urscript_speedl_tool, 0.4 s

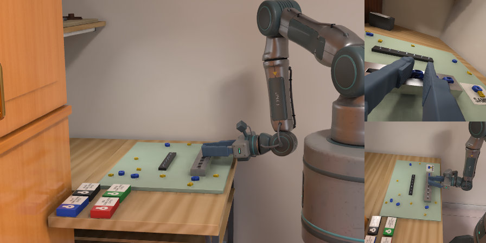R 73 484 1876, -93 14 34, 35 -2 94, 22. Base. Camera 536, 0 21 98, 100 1 0

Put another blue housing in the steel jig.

speedl(in_tool([0.001, 0.001, 0.001, 0.00, 0.00, 0.01]), a=5)
rq_move(151)
set_base([0.000, 0.000, 0.000])
